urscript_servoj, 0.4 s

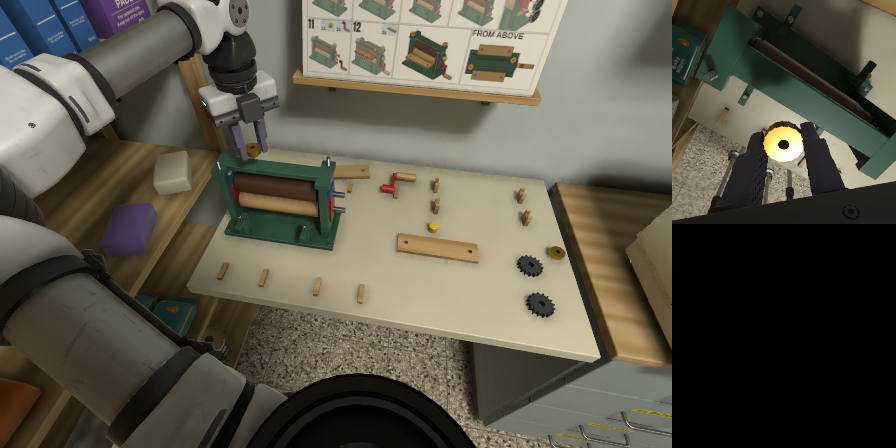R joints -77 111 86 91 69 93 -61, 703 253 236, 0 -1 -100, 72 -70 0, 29. Torso joints 677. Base. Head 10 50. Camera 246 14 605, 64 12 -76, 18 -98 0
servoj([-1.3447, 1.9288, 1.5011, 1.5945, 1.1989, 1.6293, -1.0717])
rq_move(188)
set_torso([0.677])
set_base([0.000, 0.000, 0.0000])
set_head([0.1827, 0.8683])

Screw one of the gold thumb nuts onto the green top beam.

servoj([-1.3669, 1.9121, 1.5646, 1.4322, 1.2251, 1.6272, -1.1220])
rq_move(253)
set_head([0.1807, 0.8681])
